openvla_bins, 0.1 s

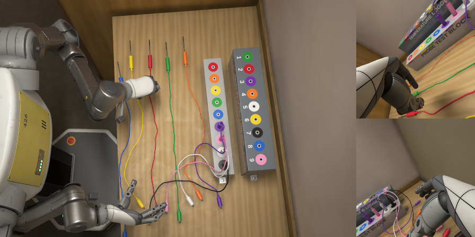R -97 246 1225, 56 -52 65, 76 63 -16, 104, tips 9 -10 133, 25 112 135, 7 113 135, -11 113 131. L -108 -103 1399, 5 -4 100, -94 34 6, 13, tips 15 -30 134, 16 -72 135, 7 -47 80, -10 -44 71. Base. Camera 1460, -1 -24 -97

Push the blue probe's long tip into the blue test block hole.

128 128 128 128 128 128 255 128 128 128 128 128 128 128 128 128 128 128 128 116 124 133 141 124 134 29 128 128 128 128 128 128 128 128 128 128 128 128 128 128 128
